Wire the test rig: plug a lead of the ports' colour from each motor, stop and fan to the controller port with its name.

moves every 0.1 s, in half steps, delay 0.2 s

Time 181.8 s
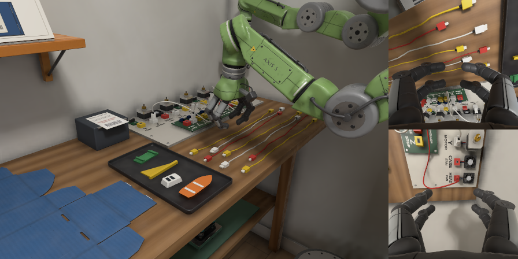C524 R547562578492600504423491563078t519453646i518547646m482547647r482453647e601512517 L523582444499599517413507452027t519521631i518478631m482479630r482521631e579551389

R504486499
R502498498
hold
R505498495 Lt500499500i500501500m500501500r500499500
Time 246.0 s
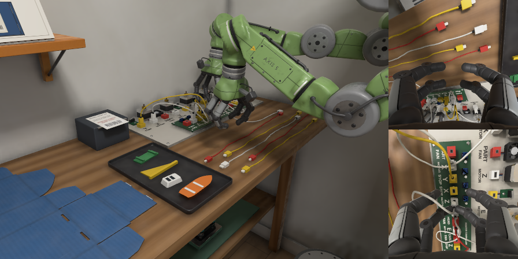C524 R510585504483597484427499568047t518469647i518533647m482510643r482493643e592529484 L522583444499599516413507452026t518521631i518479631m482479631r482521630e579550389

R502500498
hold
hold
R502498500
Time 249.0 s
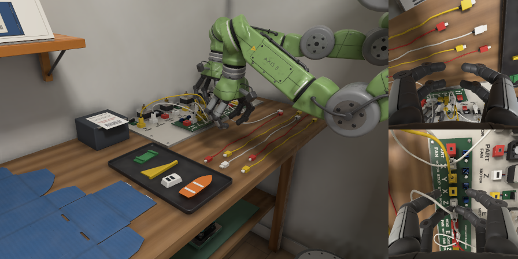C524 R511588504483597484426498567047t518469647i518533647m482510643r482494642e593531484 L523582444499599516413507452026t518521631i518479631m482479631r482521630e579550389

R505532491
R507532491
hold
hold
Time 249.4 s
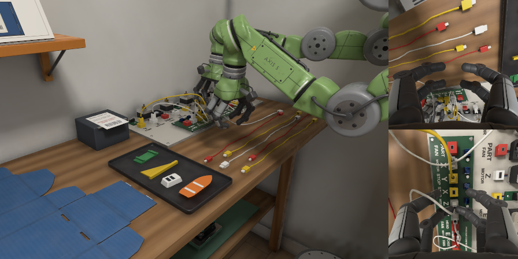C524 R511590504482597485426497567047t518469647i518533647m482511642r482495641e593531484 L523582444499599516413507452026t518521631i518479631m482479631r482521630e579550390

R505518497
R504506499
R504500499
R504496499
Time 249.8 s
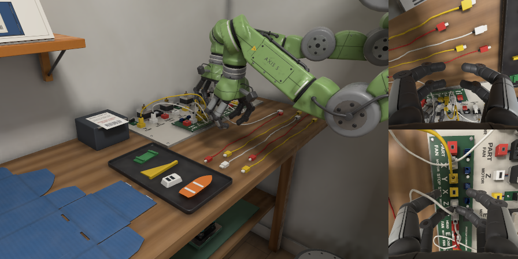C524 R511589504483597485426498567047t518469647i518533647m482511642r482495642e593531484 L523583444499599516413507452026t518521631i518479631m482479631r482521630e579550390

hold
hold
R505496497t500501498i500499491m500497492r500500492
R503494496t500494492i500505492m500533491r500460491
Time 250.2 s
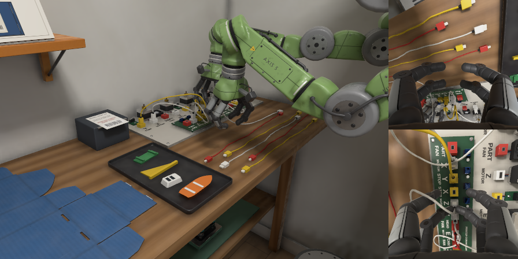C524 R511589504483597484426499567047t518469647i518533647m482511643r482495642e593531484 L523582444499599516413507452026t518521631i518479631m482479631r482521630e579550389

R505486497t500487499i500512501m500544498r500448497
R506476499t500485503i500515507m500539506r500456505
R516460502505500497500m500514508r500485508
R525442508509500493500i500504502m500499505r500503506
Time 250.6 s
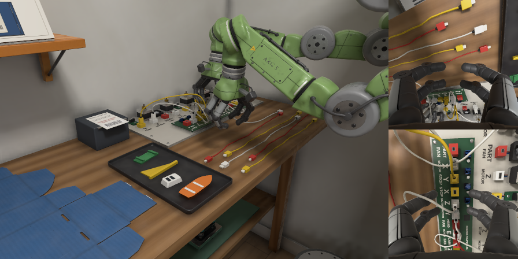C524 R512587503483597483426499567069t518457645i518543645m482549641r482450640e593530484 L523582444499599516413507452026t518521631i518479631m482479631r482521630e579550389

R534426513512500490500m500494503
R542420519514500486500
R545414523517500484500r500502501
R543416521517500484500
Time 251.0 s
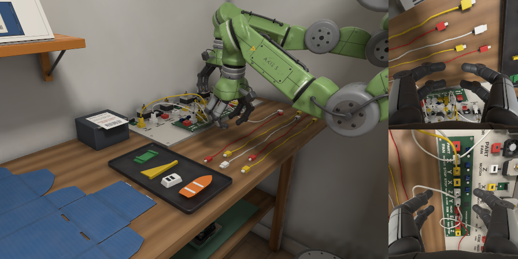C524 R518573506490599491425498567077t518454647i518547647m482548646r482452646e595523483 L523582444499599516413507452026t518521631i518479631m482479631r482521630e579550389

R534422513512500488500e498458498
R525436508507500491500e496474499
R514462504
R506486501
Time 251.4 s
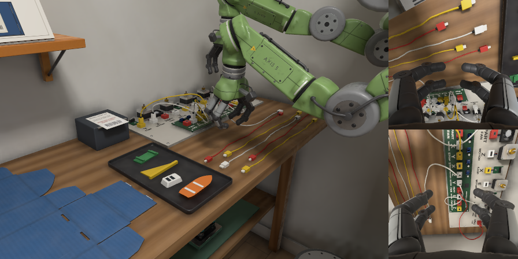C524 R526557510498600500425498566077t518453647i518547647m482547646r482453647e596515482 L523582444499599516413507452026t518521631i518479631m482479631r482521630e579550389

hold
hold
hold
hold
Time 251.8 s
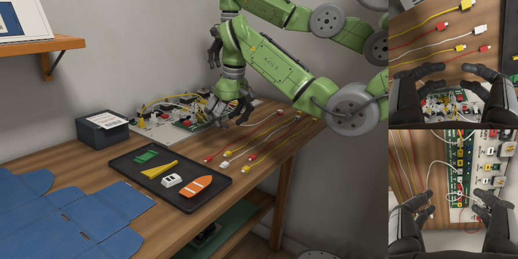C524 R526556510499600501425499566077t518453647i518547647m482547646r482453647e596514482 L523582444499599516413507452026t518521631i518479631m482479631r482521630e579550389

hold
hold
hold
hold
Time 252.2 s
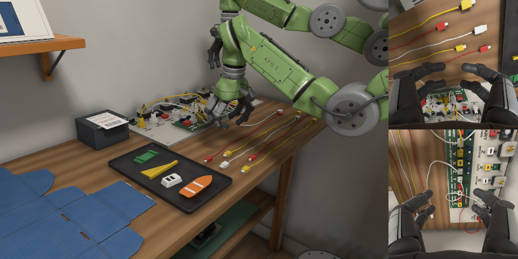C524 R526556510499600501425499566077t518453647i518547647m482547646r482453647e596514482 L523582444499599516413507452026t518521631i518479631m482479631r482521630e579550389

hold
hold
hold
hold
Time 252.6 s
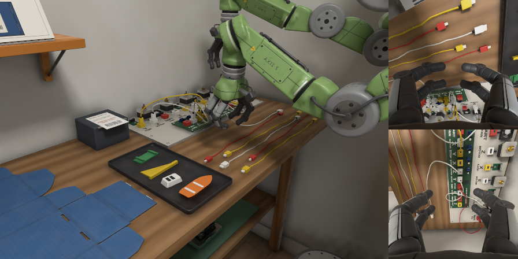C524 R526556510499600501425499566077t518453647i518547647m482547646r482453647e596514482 L523582444499599516413507452026t518521631i518479631m482479631r482521630e579550389

hold
hold
hold
hold
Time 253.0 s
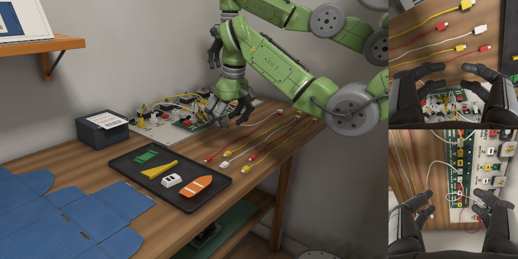C524 R526556510499600501425499566077t518453647i518547647m482547646r482453647e596514482 L523582444499599516413507452026t518521631i518479631m482479631r482521630e579550389

hold
hold
hold
hold
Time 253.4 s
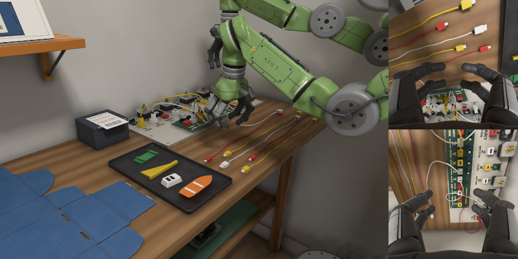C524 R526556510499600501425499566077t518453647i518547647m482547646r482453647e596514482 L523582444499599516413507452026t518521631i518479631m482479631r482521630e579550389

hold
hold
hold
hold
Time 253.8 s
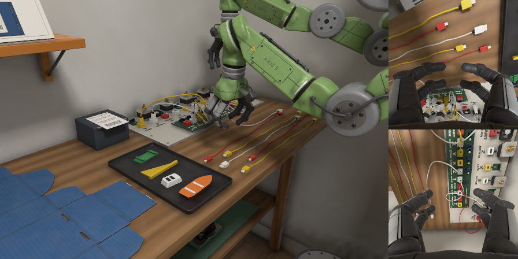C524 R526556510499600501425499566077t518453647i518547647m482547646r482453647e596514482 L523582444499599516413507452026t518521631i518479631m482479631r482521630e579550389

hold
hold
hold
hold
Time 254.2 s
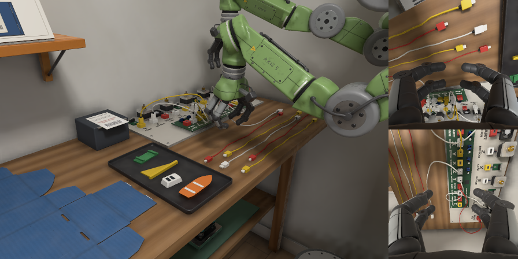C524 R526556510499600501425499566077t518453647i518547647m482547646r482453647e596514482 L523582444499599516413507452026t518521631i518479631m482479631r482521630e579550389

hold
hold
hold
hold
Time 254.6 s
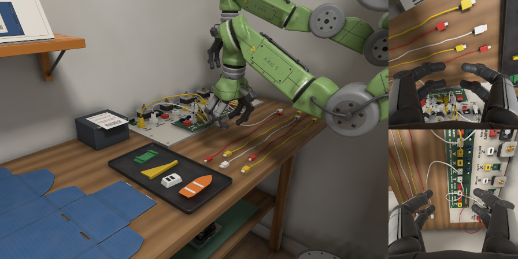C524 R526556510499600501425499566077t518453647i518547647m482547646r482453647e596514482 L523582444499599516413507452026t518521631i518479631m482479631r482521630e579550389

hold
hold
hold
hold
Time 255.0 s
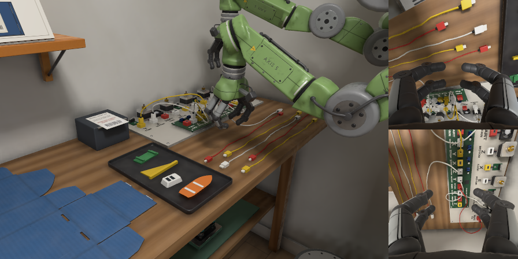C524 R526556510499600501425499566077t518453647i518547647m482547646r482453647e596514482 L523582444499599516413507452026t518521631i518479631m482479631r482521630e579550389

hold
hold
hold
hold
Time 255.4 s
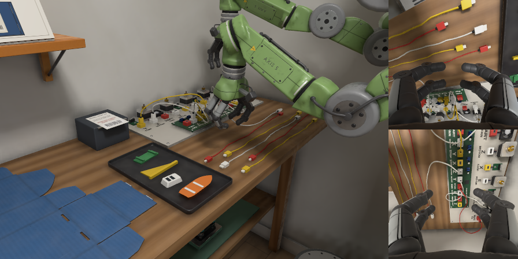C524 R526556510499600501425499566077t518453647i518547647m482547646r482453647e596514482 L523582444499599516413507452026t518521631i518479631m482479631r482521630e579550389

hold
hold
hold
hold
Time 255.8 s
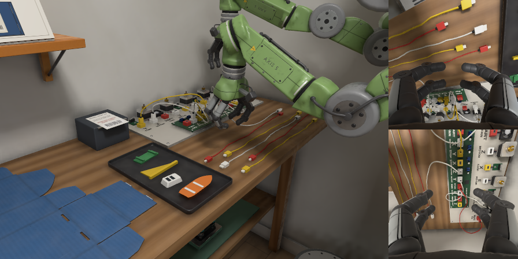C524 R526556510499600501425499566077t518453647i518547647m482547646r482453647e596514482 L523582444499599516413507452026t518521631i518479631m482479631r482521630e579550389

hold
hold
hold
hold
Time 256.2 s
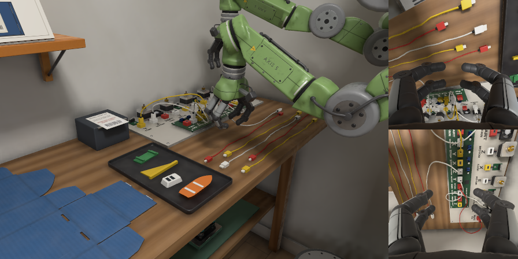C524 R526556510499600501425499566077t518453647i518547647m482547646r482453647e596514482 L523582444499599516413507452026t518521631i518479631m482479631r482521630e579550389

hold
hold
hold
hold
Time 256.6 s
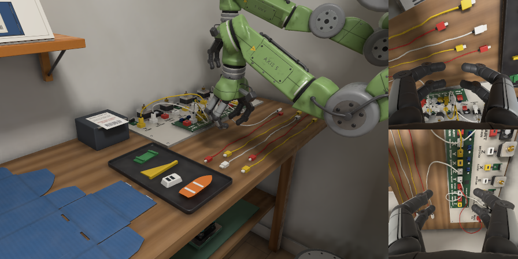C524 R526556510499600501425499566077t518453647i518547647m482547646r482453647e596514482 L523582444499599516413507452026t518521631i518479631m482479631r482521630e579550389

hold
hold
hold
hold
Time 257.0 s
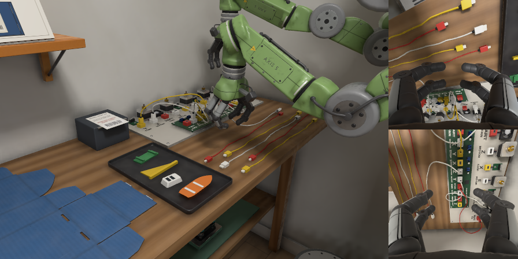C524 R526556510499600501425499566077t518453647i518547647m482547646r482453647e596514482 L523582444499599516413507452026t518521631i518479631m482479631r482521630e579550389

hold
hold
hold
hold
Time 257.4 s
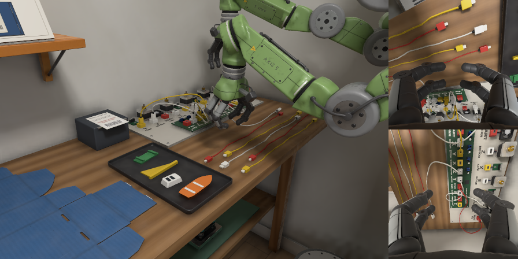C524 R526556510499600501425499566077t518453647i518547647m482547646r482453647e596514482 L523582444499599516413507452026t518521631i518479631m482479631r482521630e579550389

hold
hold
hold
hold
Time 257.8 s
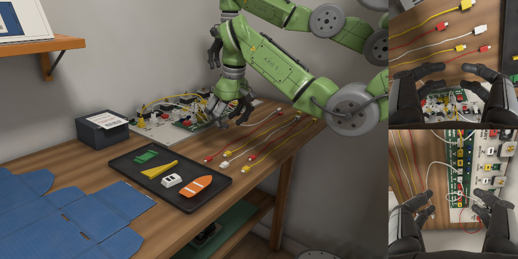C524 R526556510499600501425499566077t518453647i518547647m482547646r482453647e596514482 L523582444499599516413507452026t518521631i518479631m482479631r482521630e579550389

hold
hold
hold
hold
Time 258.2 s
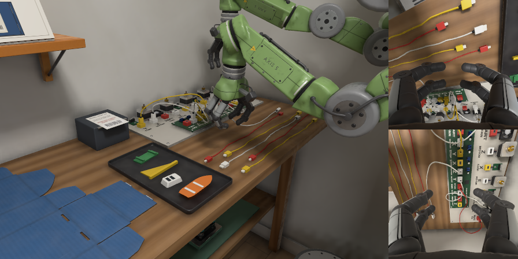C524 R526556510499600501425499566077t518453647i518547647m482547646r482453647e596514482 L523582444499599516413507452026t518521631i518479631m482479631r482521630e579550389

hold
hold
hold
hold
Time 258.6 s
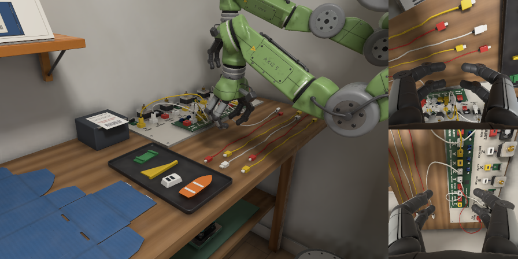C524 R526556510499600501425499566077t518453647i518547647m482547646r482453647e596514482 L523582444499599516413507452026t518521631i518479631m482479631r482521630e579550389

hold
hold
hold
hold
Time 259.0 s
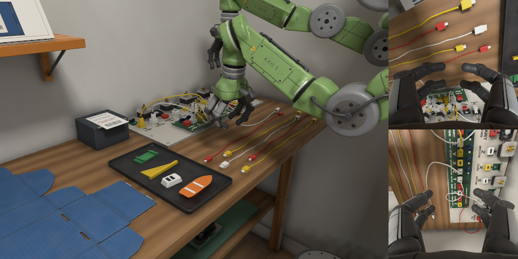C524 R526556510499600501425499566077t518453647i518547647m482547646r482453647e596514482 L523582444499599516413507452026t518521631i518479631m482479631r482521630e579550389

hold
hold
hold
hold
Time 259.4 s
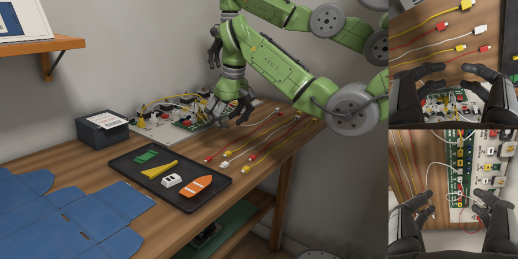C524 R526556510499600501425499566077t518453647i518547647m482547646r482453647e596514482 L523582444499599516413507452026t518521631i518479631m482479631r482521630e579550389

hold
hold
hold
R523498495505500505500i500499500m500499500r500501500
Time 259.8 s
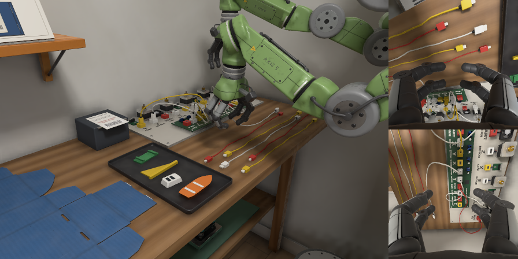C524 R526556510499600501425499566077t518453647i518547647m482547646r482453647e596514482 L523582444499599516413507452026t518521631i518479631m482479631r482521630e579550389

R548496493510500512500t500505497i500494496m500493495r500506496
R574496493514500514500t500510491i500488488m500488487r500512488
R592498496516500517500t500512487i500487485m500487485r500513485
R598512507515500508500t500512488i500489489m500489490r500511489
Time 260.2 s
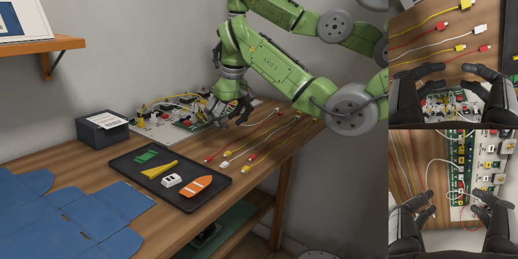C524 R534555509492599507426489566064t518459643i518539642m482539641r482460642e606520478 L522583444499599516413507452026t518521631i518479631m482479631r482521630e579550389

R594530520512498498500t500508493i500490495m500489496r500510495
R586546535510498489500i500490498m500490499r500510498
R578556544507498483500t500503499i500494499m500494499r500506499
R574556548505498479500t501504499i500495499m500495499r500506499
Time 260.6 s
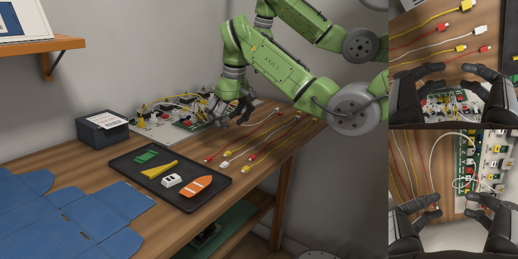C524 R553560513489598516425481564038t518472631i518526631m482525631r482474631e622533473 L523582444499599516413507452026t518521631i518479631m482479631r482521630e579550390

R574556546507498479500t501506500i500497500
R576554546507500479500t500504499i500498499m500498499r500502499
R576554546507500479500t500508497i500489495m500489495r500510495
R570560543505498481500t500502500i500499500m500500501r500500501
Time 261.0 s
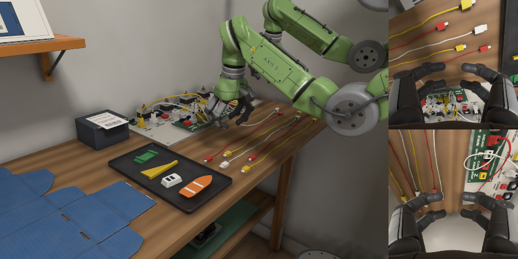C524 R569572523503598520422490562027t519477631i518521630m482520630r482480630e628539473 L523582444499599516413507452026t518521631i518479631m482479631r482521630e579550389

R563568540505498483500t500504499i500493498m500494498r500507498
R550574532506498485500t500499501i500505502m500505502r500496502
R537576524506500487500t500499501i500504502
R522558514503500492500m500505502r500495502
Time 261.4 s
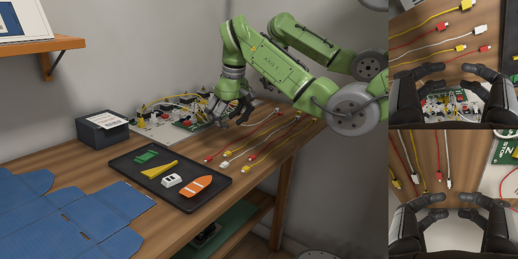C524 R582586532515596523421498561018t519481629i518515629m482515629r482485629e632547473 L523582444499599516413507452026t518521631i518479631m482479631r482521630e579550389

R510532503
R502512498
hold
hold
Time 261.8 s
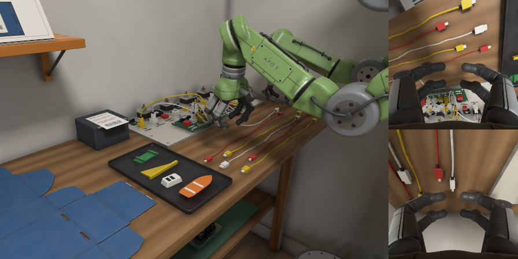C524 R585595533519595524421500561024t519480631i518520631m482520630r482480631e633552472 L523582444499599516413507452026t518521631i518479631m482479631r482521630e579550389

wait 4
R500498498
hold
hold
hold
R502508502
R504520503
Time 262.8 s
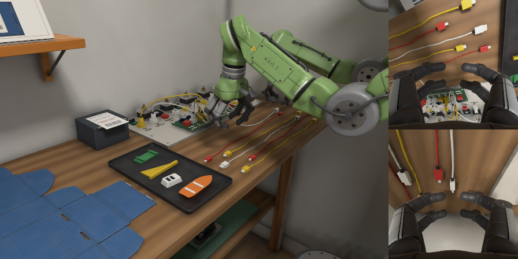C524 R585595533519595525421500561024t519480631i518520631m482520630r482480631e633552472 L523582444499599516413507452026t518521631i518479631m482479631r482521630e579550389

R506528503
R504530503
R504526501
R502520500
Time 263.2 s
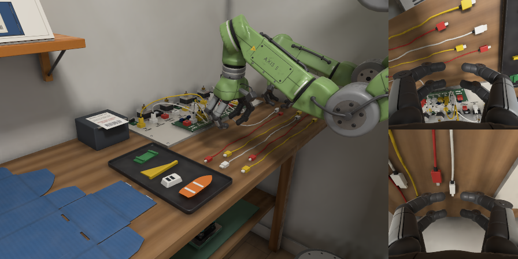C524 R585600534519595525421500561024t519480631i518520631m482520630r482480631e633554472 L523582444499599516413507452026t518521631i518479631m482479631r482521630e579550389

R502514498
R500508498
R500504498
hold
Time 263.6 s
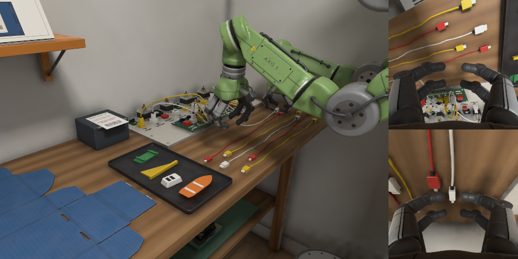C524 R585603534519595525421500561024t519480630i518520630m482520631r482480631e634555472 L523582444499599516413507452026t518521631i518479631m482479631r482521630e579550389

hold
Rt500506500i500496500m500495500r500505500
R502502498
Ri500496501m500495500r500505500
Rt500502501i500496501m500495500r500505500
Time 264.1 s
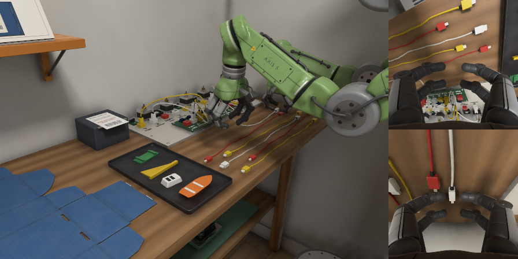C524 R585604534518595525421500561018t519483630i518518630m482518631r482482631e634555472 L523582444499599516413507452026t518521631i518479631m482479631r482521630e579550390

Rt500502501i500496501m500495500r500505500
Ri500496501m500495500r500505500
Rt500503500i500495500m500495500r500505500
Rt500503500i500495500m500495500r500505500
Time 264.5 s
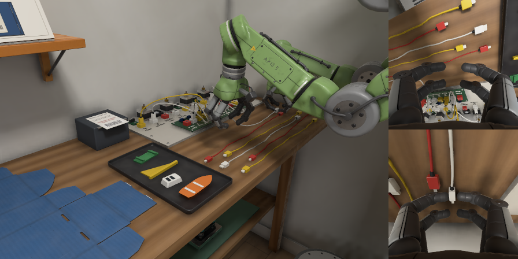C524 R585604534518595525421500561011t519487630i518514630m482513631r482487631e634555472 L523582444499599516413507452026t518521631i518479631m482479631r482521630e579550389

Rt500499500i500501500m500495500r500505500
Rt500500499i500498499m500499499r500501499
Rt500503498i500494497m500496496r500505496
Rt500506497i500490495m500492494r500508494
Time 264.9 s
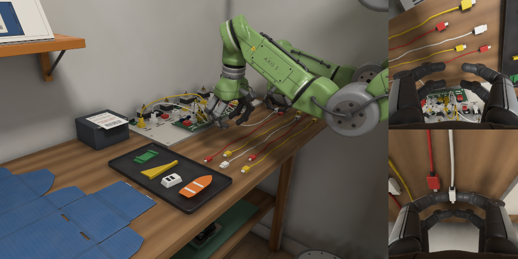C524 R585604534518595525421500561007t519488630i518511630m482507631r482493631e634555472 L523582444499599516413507452026t518521631i518479631m482479631r482521630e579550390

Rt500507497i500489494m500491494r500509494
Rt500507497m500491495r500509495
Ri500489495
hold
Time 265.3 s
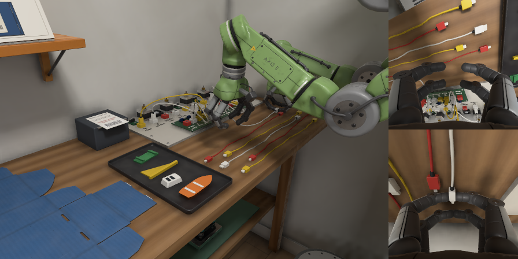C524 R585604534519595525421500561005t519489629i518510630m482506629r482494629e634555472 L523582444499599516413507452026t518521631i518479631m482479631r482521630e579550389

hold
Lt500498506i500508503m500508503r500492503
hold
Lt500499505i500508503m500508503r500492503
